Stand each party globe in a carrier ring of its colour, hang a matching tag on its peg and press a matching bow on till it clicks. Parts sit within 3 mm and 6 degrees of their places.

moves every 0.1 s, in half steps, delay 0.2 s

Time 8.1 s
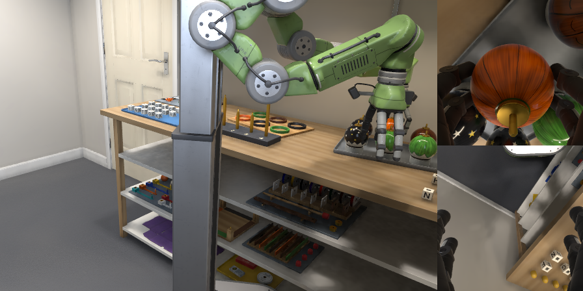C519 R602566459500600500511500599126t518426647i518574647m482574647r482426647e529530460 L680592602500600500529500404079t519550647i518455646m482455647r482550646e606524578

L443412544498476502500
L432426553498474502500
L419446560498472502500
L411464563498474502500
L405482562498476504500
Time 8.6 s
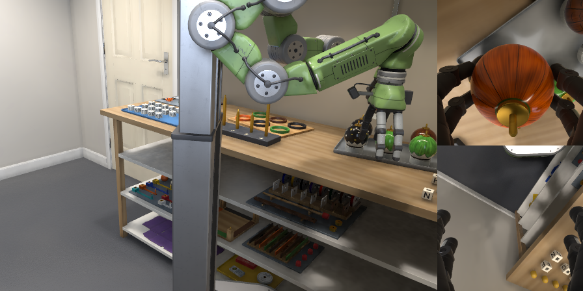C519 R602566459500600500511500599126t518426647i518574647m482574647r482426647e529530460 L668569612501600499546498411079t519550647i518455646m482455647r482549646e598518581

L403494562500476504500
L401502562500476504500
L401504560500478502500
L401508560502480502500
L401510560502478502500
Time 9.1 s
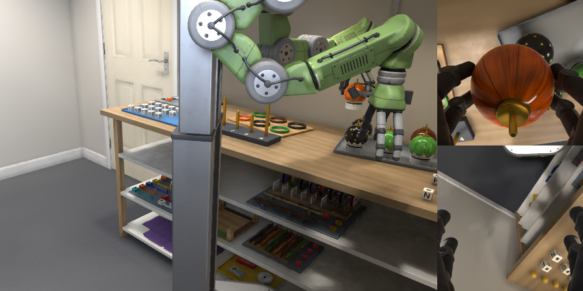C519 R602566459500600500511500599126t518426647i518574647m482574647r482426647e529530460 L647564626501600497563497422079t519550647i518455646m482455647r482549646e583519585

L401512558500478502500
L401514558500480502500
L402516556502480502500
L404516556502480502500
L402516556502482502500
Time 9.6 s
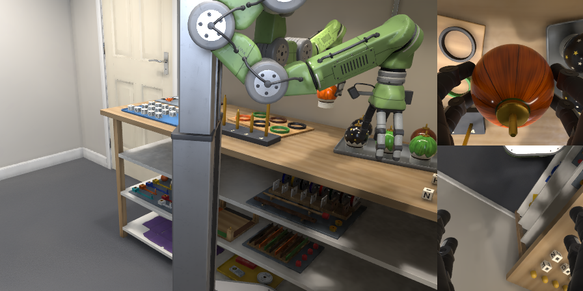C519 R602566459500600500511500599126t518426647i518574647m482574647r482426647e530530460 L620568644501600497578498437079t519550647i518455646m482455647r482549646e571522588

L402516556502482502500
L402516554502480502500
L402516552502480500500
L402516554502480500500
L402516554502482500500
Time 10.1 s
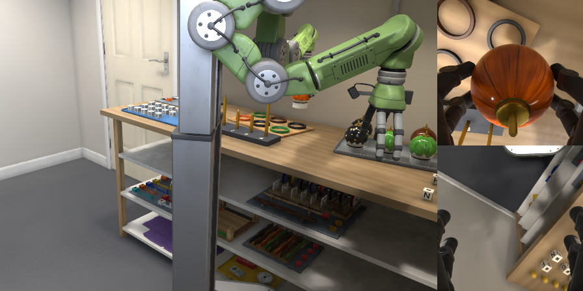C519 R602566459500600500511500599126t518426647i518574647m482574647r482426647e530530460 L595573659500600498587499451079t519550647i518455646m482455647r482549646e562525592

L402516552502482502500e471494529
L402518552502480502500
L402520552502480500500
L404522552502482500500
L404524552502482500500
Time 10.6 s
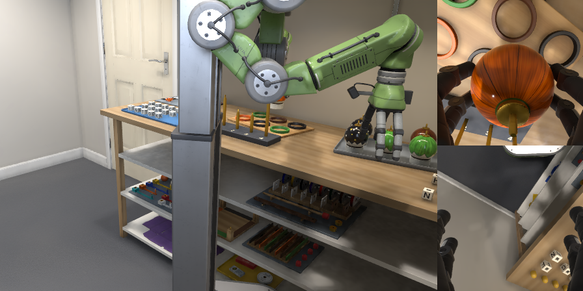C519 R602566459500600500511500599126t518426647i518574647m482574647r482426647e530530460 L570578673500600499594499467079t519550647i518455646m482455647r482549646e554525599

L406528550502482500500
L412532549502484500500
L423534542502486500500
L445532530504490502500
L468528517504494502500
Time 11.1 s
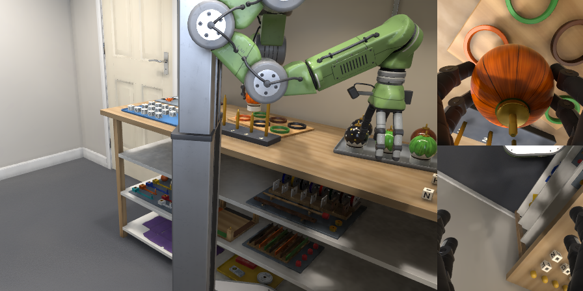C519 R602566459500600500511500599126t518426647i518574647m482574647r482426647e530530460 L546585687501600499598499483079t519550647i518455646m482455647r482549646e545525611

L487516507502496500500
hold
hold
hold
hold
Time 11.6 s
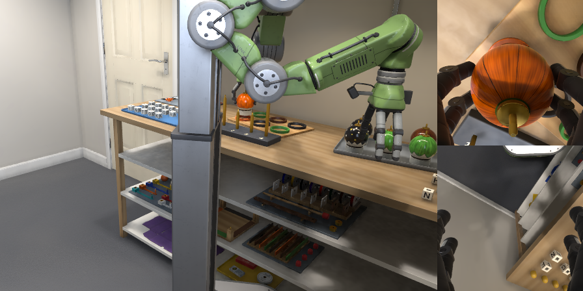C519 R602566459500600500511500599126t518426647i518574647m482574647r482426647e530530460 L537591692501600500599499489079t519550647i518455646m482455647r482549646e542525615

hold
L498496498
hold
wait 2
L499506494
L495516491
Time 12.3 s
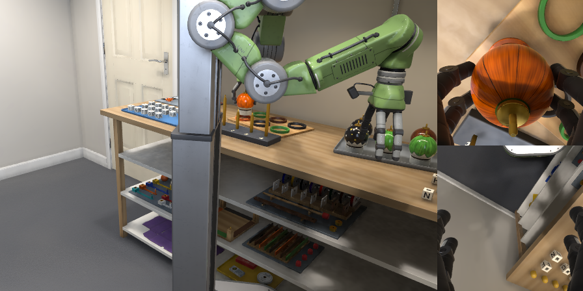C519 R602566459500600500511500599126t518426647i518574647m482574647r482426647e530530460 L537591692500600500599500489079t519550647i518455646m482455647r482549646e542525615

L495522491
L498520496
L500518496
L500516498
L500508498
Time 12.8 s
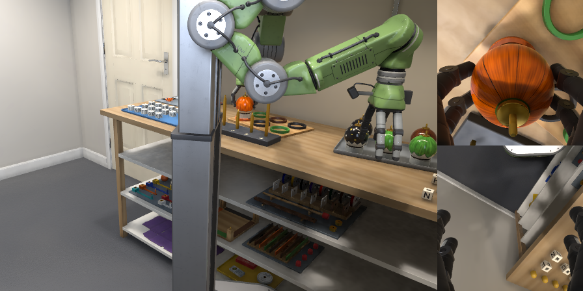C519 R602566459500600500511500599126t518426647i518574647m482574647r482426647e530530460 L537596691500600500599500489079t519550647i518455646m482455647r482549646e542527614

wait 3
L498498498t500496500i500509499m500508499r500489500
Lt500501500i500500501m500500501r500500501
Li500499500m500499500r500501500
Lt500501500i500499500m500499500r500501500
Lt500502500i500498500m500498500r500501500
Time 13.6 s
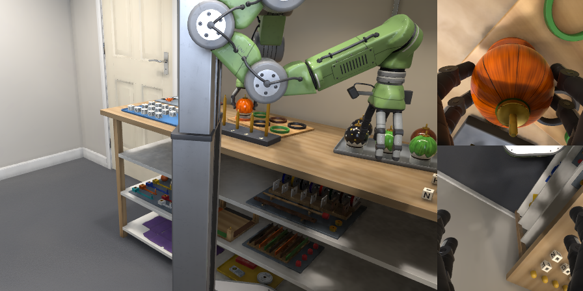C519 R602566459500600500511500599126t518426647i518574647m482574647r482426647e530530460 L537597691500600500599500489082t519552647i518453647m482454647r482551647e542528614

Lt500503500i500497500m500497500r500502500
Lt500505500i500492500m500492500r500506500
Lt500502500r500504500
Lr500501500
Li500499500
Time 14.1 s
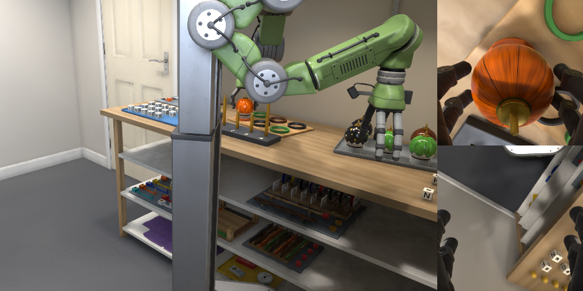C519 R602566459500600500511500599126t518426647i518574647m482574647r482426647e530530460 L537598691500600500599500489092t519556647i518448647m482448647r482555647e542528614

Lt500499500
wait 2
L502476498t500503500i500497500m500497500r500503500
L508452497t500504500i500496500m500496500
L524426497500498500500r500503500
L545418493500498502500
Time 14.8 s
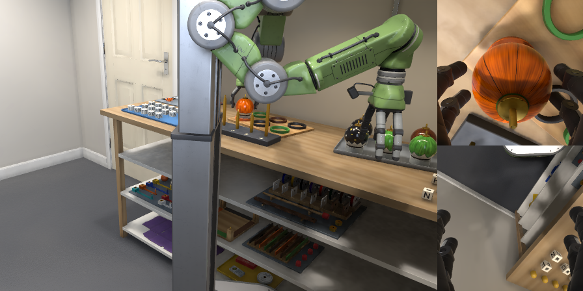C519 R602566459500600500511500599126t518426647i518574647m482574647r482426647e530530460 L537595691500600500599500489097t519556647i518444647m482444647r482557647e542527614

L571420491500496502500
L590436485500494502500
L602452483498492500500
L607468477498492500500
L609478475500490500500
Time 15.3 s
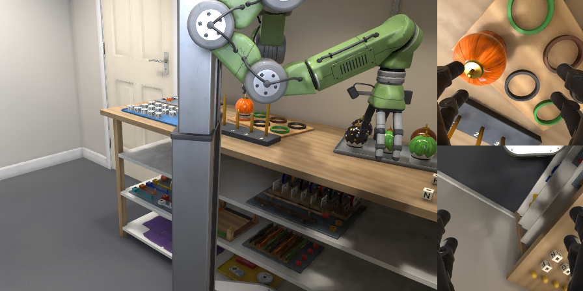C519 R602566459500600500511500599126t518426647i518574647m482574647r482426647e530530460 L551578689499600501600501492101t519559647i518442647m482442647r482559647e548522612

L610484471500490500500
L608488467498490498500
L604490463500490498500
L603492459500490498500
L602492452500492498500
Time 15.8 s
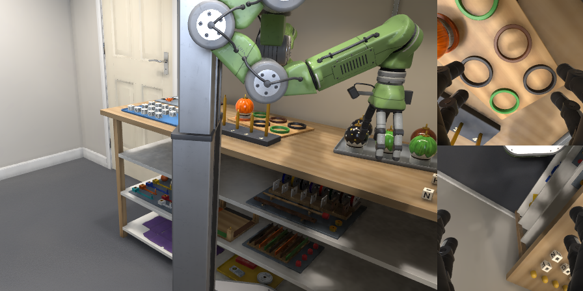C519 R602566459500600500511500599126t518426647i518574647m482574647r482426647e530530460 L582572682499600500600501501101t519559647i518442647m482442647r482559647e559521609

L600492448500492498500
L597496442500490498500
L593498435498490498500
L590498431498492498500
L584498428500492498500
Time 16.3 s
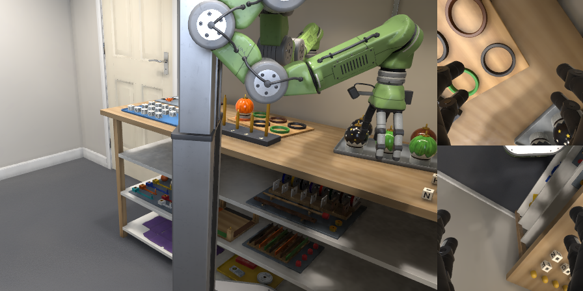C519 R602566459500600500511500599126t518426647i518574647m482574647r482426647e530530460 L608571669500600500600500510101t519559647i518442647m482442647r482559647e570523603

L580500424500492500500
L577502418500492500500
L575502413500490498500
L572504411500490498500
L568506411498492500500
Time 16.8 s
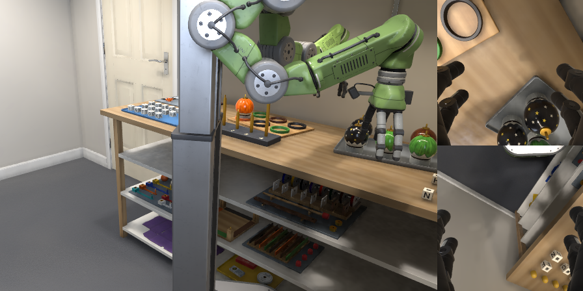C519 R602566459500600500511500599126t518426647i518574647m482574647r482426647e530530460 L630572649499600501599501517101t519559647i518442647m482442647r482559647e578525595

L566508410498492500500
L564510410498492498500
L560514412500494498500
L549520419500494500500
L535522437
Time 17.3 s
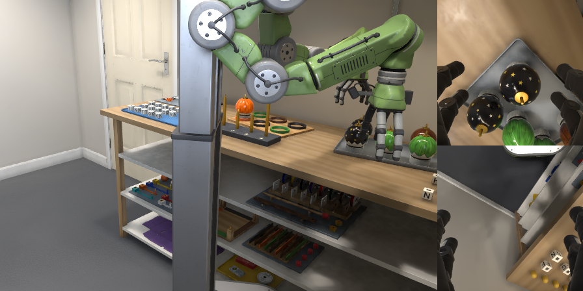C519 R602566459500600500511500599126t518426647i518574647m482574647r482426647e529530460 L648574626500600500597500525101t519559647i518442647m482442647r482559647e585529585

L522520460498496498500
L510512481
hold
hold
hold
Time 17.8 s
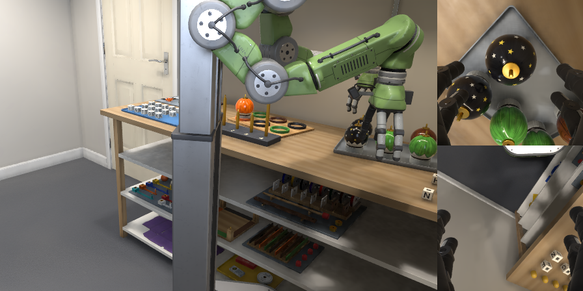C519 R602566459500600500511500599126t518426647i518574647m482574647r482426647e529530460 L655579615500600500596500528101t519559647i518442647m482442647r482559647e588532580

hold
hold
hold
L496498500
hold
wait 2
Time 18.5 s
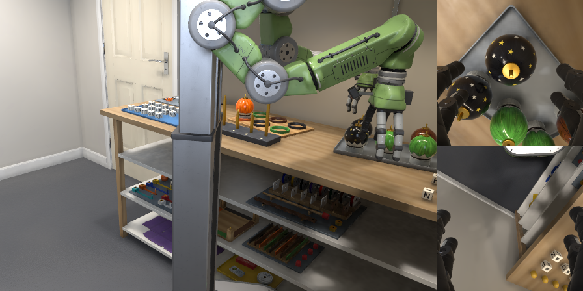C519 R602566459500600500511500599126t518426647i518574647m482574647r482426647e529530460 L655579615500600500596500528101t519559647i518442647m482442647r482559647e588532580

L498514498
L500532496
L500552496
L500562498t500496500i500502500m500502500r500497500
L500566500t500491500i500508500m500508500r500492500
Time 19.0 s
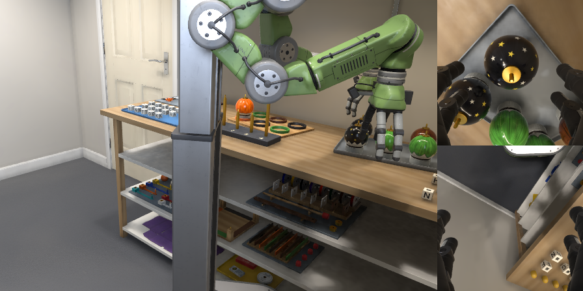C519 R602566459500600500511500599126t518426647i518574647m482574647r482426647e529530460 L655582615500600500596500528101t519559647i518442647m482442647r482559647e588534580

L500562500t500488500i500511500m500511500r500488500
L498550498i500511500m500511500r500488500
L496534498t500495500i500511500m500511500r500490500
L496516498t500507500i500501500m500501500r500499500
Lt500502500i500507500m500507500r500494500
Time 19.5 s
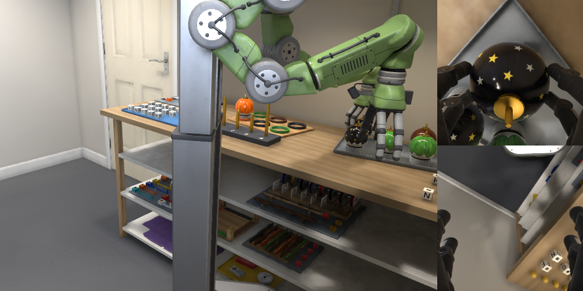C519 R602566459500600500511500599126t518426647i518574647m482574647r482426647e529530460 L655599615500600500596500528082t519548647i518450647m482451647r482547647e587540579

L498504500t500495500i500514500m500513500r500486500
Lt500490500i500519499m500518499r500480499
L496498502
L485482506502502500500
L470466515502504500500
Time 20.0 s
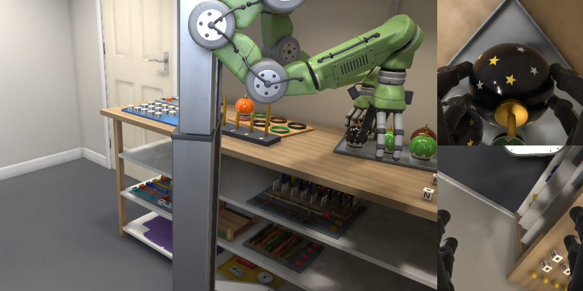C519 R602566459500600500511500599126t518426647i518574647m482574647r482426647e530530460 L655600615500600500596500528081t519550647i518453647m482455647r482547647e587540579

L443460528500506500500
L417468540500508500500
L400476548500510500500
L396482551500512500500
L396488553500512502500
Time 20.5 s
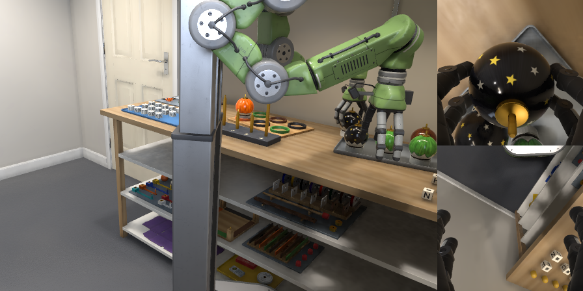C519 R602566459500600500511500599126t518426647i518574647m482574647r482426647e529530460 L642594622501600501597499523081t519550647i518453647m482455647r482548647e580541579

L398490554500512502500
L398490554500512502500
L396488551500512502500
L394490551500512502500
L396492553500512502500
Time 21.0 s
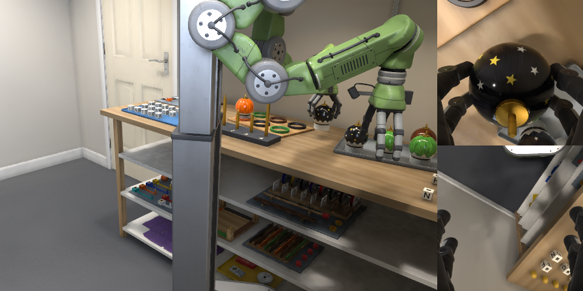C519 R602566459500600500511500599126t518426647i518574647m482574647r482426647e530530460 L616591635501600500599499513081t519550647i518453647m482455647r482548647e566542579

L396494553500512502500
L396494551502512502500
L396494551502510500500
L398498552502510500500
L398498554500512502500
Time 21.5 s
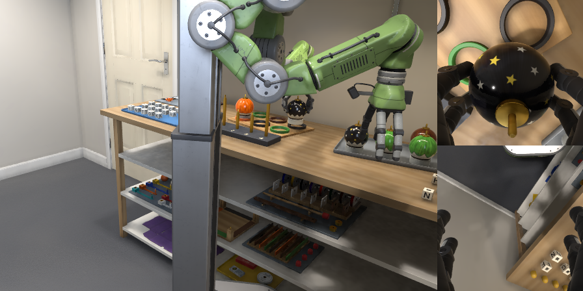C519 R602566459500600500511500599126t518426647i518574647m482574647r482426647e530530460 L590589649500600500600500502081t519550647i518453647m482455647r482548647e557540581

L398498552500512502500
L402498550502510502500
L411502543502510500500
L432506533502508500500
L454508521
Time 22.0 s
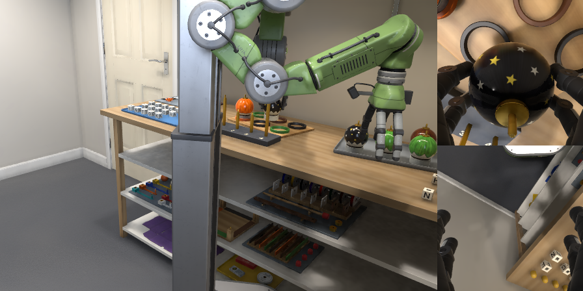C519 R602566459500600500511500599126t518426647i518574647m482574647r482426647e530530460 L564589663500600500600500492081t519550647i518453647m482455647r482548647e551538587

L477506510500502502500
hold
L500498498
L500498498502500500500
hold
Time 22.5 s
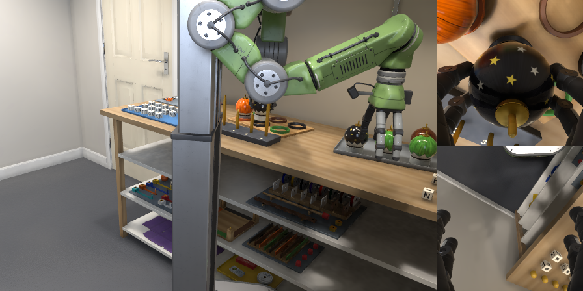C519 R602566459500600500511500599126t518426647i518574647m482574647r482426647e530530460 L556591667500600500599500489081t519550647i518453647m482455647r482548647e549537591

hold
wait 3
L500498496
hold
hold
hold
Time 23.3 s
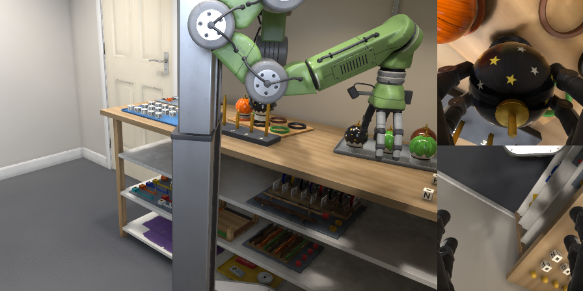C519 R602566459500600500511500599126t518426647i518574647m482574647r482426647e530530460 L556591667500600500599500489081t519550647i518453647m482455647r482548647e549537591

L498508496
L497518494
L497522494
L498520498
L500518500
L500516498
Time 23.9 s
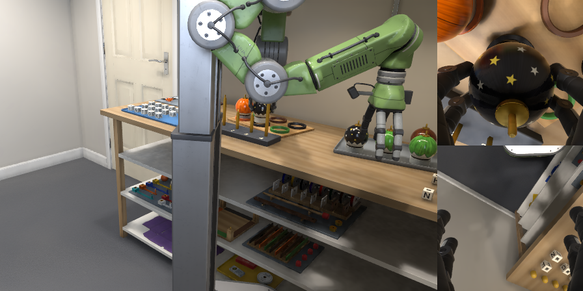C519 R602566459500600500511500599126t518426647i518574647m482574647r482426647e530530460 L556595667500600500599500489081t519550647i518453647m482455647r482548647e548539590

L498508498
L498502498
hold
hold
Lt500496500i500509500m500508500r500490500
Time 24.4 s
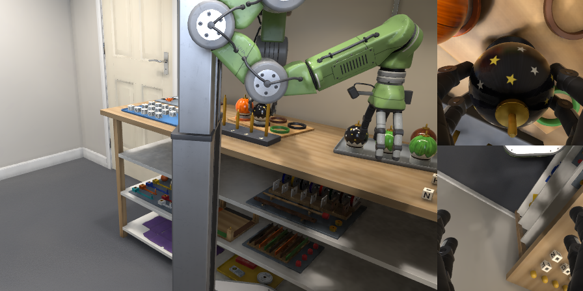C519 R602566459500600500511500599126t518426647i518574647m482574647r482426647e530530460 L556598667500600500599500489081t519550647i518453647m482455647r482548647e548540590

Lt500501500i500500501m500500501r500500501
Li500499500m500499500r500501500
Lt500502500i500499500m500499500r500501500
Lt500502500i500498500m500498500r500502500
Lt500503500i500498500m500497500r500502500
Lt500504500i500494500m500493500r500505500
Lt500502500
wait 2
Lt499500500
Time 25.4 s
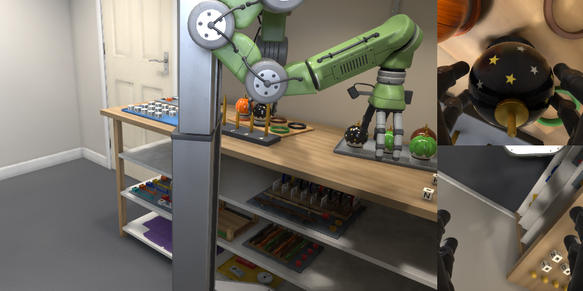C519 R602566459500600500511500599126t518426647i518574647m482574647r482426647e530530460 L556598667500600500599500489093t519555647i518446647m482447647r482554647e548540590

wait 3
L500476498t500503500i500497500m500496500r500503500
L506452497t500504500i500496500m500495500r500504500
L521426496502504502500
L539416490504506502500
L566422487506510503500
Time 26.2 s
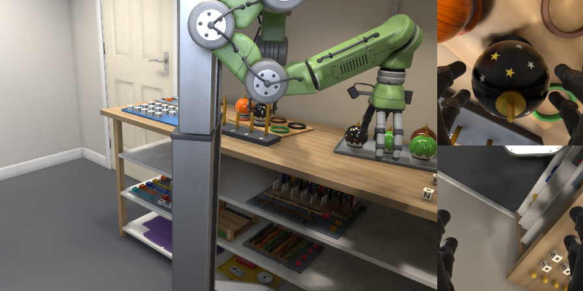C519 R602566459500600500511500599126t518426647i518574647m482574647r482426647e530530460 L556595667500600501599500489097t518557647i518443647m482444647r482556647e549538590

L587440479506514503500
L600460470504516502500
L603474461502516500500
L601484454502518496500
L602490452503520494500
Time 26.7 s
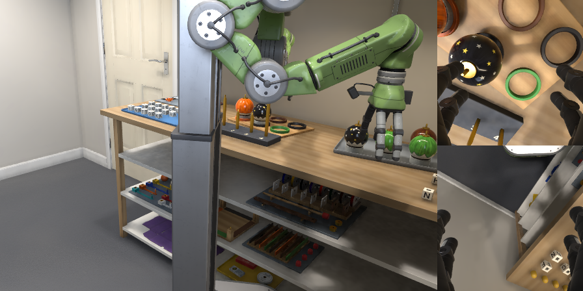C519 R602566459500600500511500599126t518426647i518574647m482574647r482426647e530530460 L574577663498600505598503479101t518559647i518441647m482441647r482558647e554533588

L600494450501518494500
L600496448501518494500
L598496448501520494500
L598498448501522494500
L598498446501522494500
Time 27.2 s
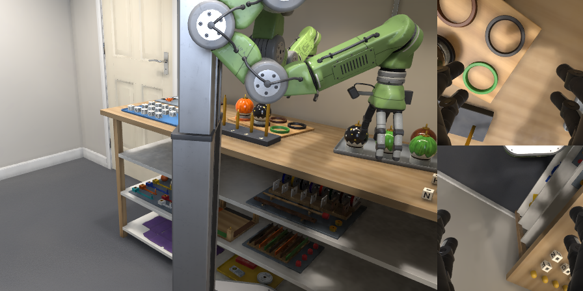C519 R602566459500600500511500599126t518426647i518574647m482574647r482426647e530530460 L598575652501600507594502465101t518559647i518441647m482441647r482558647e561533583

L598500444501522494500
L598498444501522494500
L594500446501522494500
L594500444503524492500
L594500444503524492500
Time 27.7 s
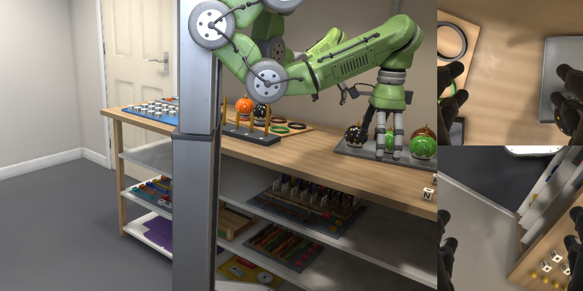C519 R602566459500600500511500599126t518426647i518574647m482574647r482426647e530530460 L624575638506600507585499448101t518559647i518441647m482441647r482558647e569534581

L595500442503524492500
L595500442503524492500
L593502439505526492500
L593500439505526492500
L593500437505526492500
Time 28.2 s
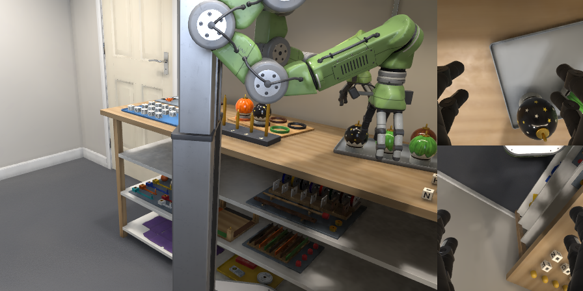C519 R602566459500600500511500599126t518426647i518574647m482574647r482426647e530530460 L652575622513599507571496430101t518559647i518441647m482441647r482558647e580533579

L591500437505524492500
L591502437505526492500
L591502437505526492500
L591502437507526493500
L589504439507526493500
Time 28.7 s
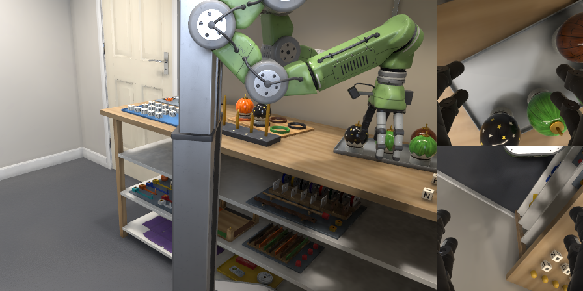C519 R602566459500600500511500599126t518426647i518574647m482574647r482426647e529530460 L677576606519598508553497415102t518559647i518441647m482441647r482558647e594530575

L587504441507524491500
L578504446505522490500
L559506458505518492500
L539508474504512496500
L519506488502506496500
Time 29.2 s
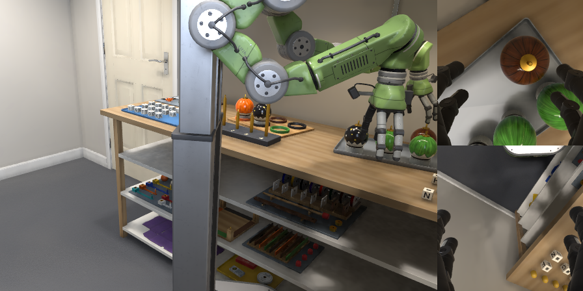C519 R602566459500600500511500599126t518426647i518574647m482574647r482426647e529530460 L700578590526596508533499406102t518559647i518441647m482441647r482558647e608524570

hold
hold
hold
hold
hold
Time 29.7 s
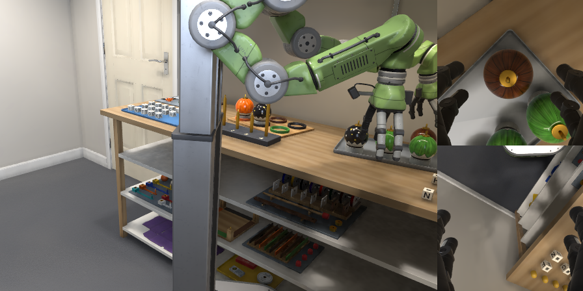C519 R602566459500600500511500599126t518426647i518574647m482574647r482426647e529530460 L706579586528595508527500404102t518559647i518441647m482441647r482558647e612521569

hold
L496498502
hold
hold
hold
L498522500
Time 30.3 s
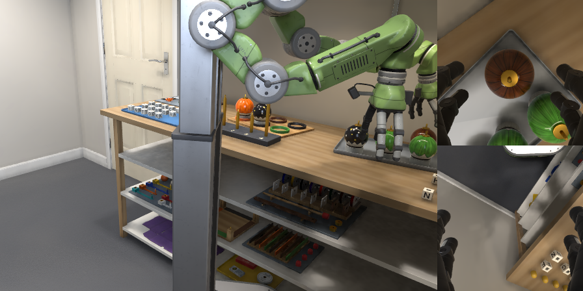C519 R602566459500600500511500599126t518426647i518574647m482574647r482426647e529530460 L706579587529595508527500404102t518559647i518441647m482441647r482558647e611522569

L498550500t500496500i500502500m500501500r500498500
L496576500t500491500i500507500m500506500r500493500
L498582500500500500500t500488500i500511500m500510500r500489500
L496574500i500511500m500510500r500489500
L496552500i500511500m500510500r500489500
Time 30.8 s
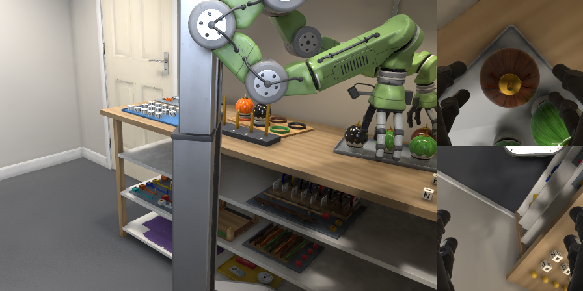C519 R602566459500600500511500599126t518426647i518574647m482574647r482426647e529530460 L706591587528596508528500404091t518552647i518446647m482445647r482554647e612524569

L496528500t500497500i500504500m500503500r500501500
Lt500504500i500505500m500505500r500495500
Lt500498500i500513500m500511500r500487500
Lt500492500i500519499m500516499r500481499
L496498500i500517499m500514499
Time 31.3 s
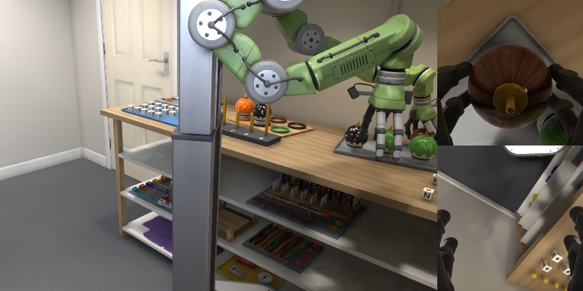C519 R602566459500600500511500599126t518426647i518574647m482574647r482426647e529530460 L706600587529595509527500404082t518550647i518452647m482452647r482548647e613525569

L487484507500498500500
L472468517498494502500
L448460539498486502500
L426466555498480502500
L410476567500476502500
L408482569500476504500
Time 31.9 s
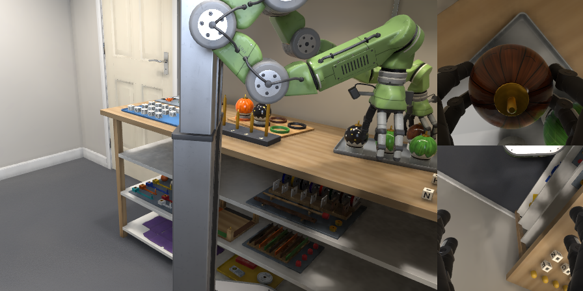C519 R602566459500600500511500599126t518426647i518574647m482574647r482426647e529530460 L701596591527596509532500405080t518549647i518453647m482453647r482548647e608529570

L406488571498476504500
L408490571498476504500
L408488571500474504500
L408486569500474504500
L406488571500474502500
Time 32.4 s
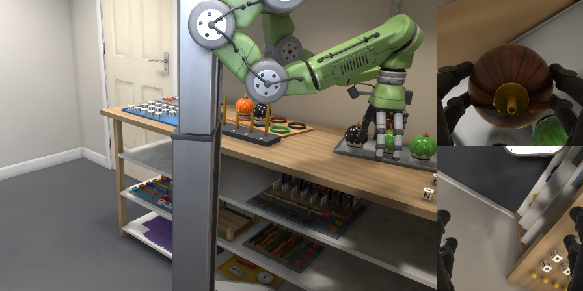C519 R602566459500600500511500599126t518426647i518574647m482574647r482426647e529530460 L678592609524596512551499414080t518549647i518453647m482453647r482548647e591538574

L406490571500476502500
L406492571500476502500
L408494571502474502500
L408496571502474502500
L408496571502474502500
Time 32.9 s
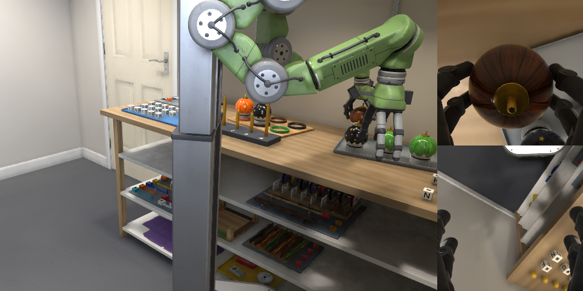C519 R602566459500600500511500599126t518426647i518574647m482574647r482426647e529530460 L657590625520597516567499426080t518549647i518453647m482453647r482548647e577542577

L408496569502476502500
L408496569502476502500
L406498569502476502500
L408498571502474500500
L408498569502474500500
